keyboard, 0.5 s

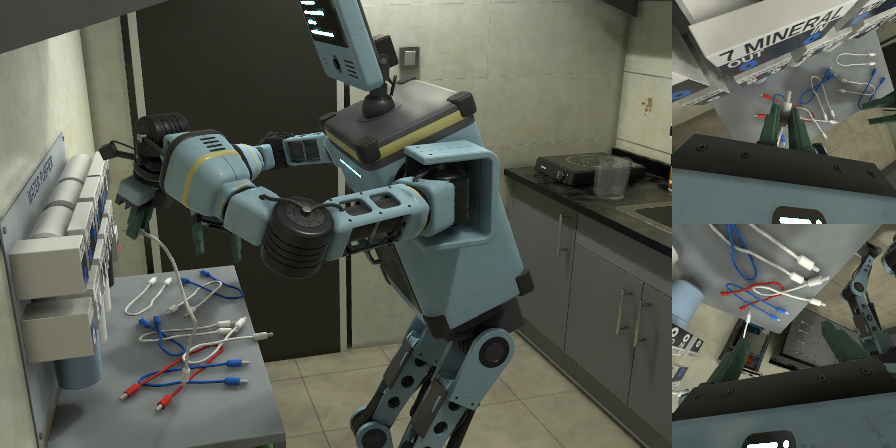R -285 569 1521, 15 73 -66, 66 42 62, 100. L -372 400 1201, -37 89 27, 40 -11 91, 14. Base. Camera 1532, 0 31 95, 100 1 0

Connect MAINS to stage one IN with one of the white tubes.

R> a32 r1 s33 k1 e2 l4 L> d12 f3 w25 i2 q29 l1 x14
